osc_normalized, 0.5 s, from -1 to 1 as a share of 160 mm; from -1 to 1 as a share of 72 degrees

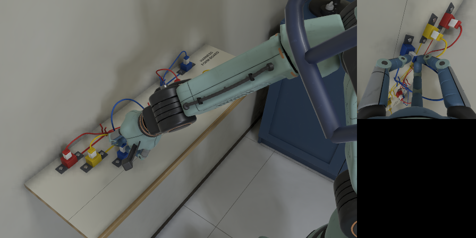R 502 125 58, 61 -7 -79, 77 -19 61, 8, tips 0 -21 147, 12 2 145, 1 3 142. Base. Camera 65 558 728, 39 -60 -70, -84 -55 0

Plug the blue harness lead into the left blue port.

[-0.021, -0.003, -0.089, 0.024, 0.003, 0.000, 0.85, 0.000, 0.000, 0.000, -0.009, -0.005, -0.003, 0.011, 0.003, -0.003, 0.000, 0.000, 0.000]
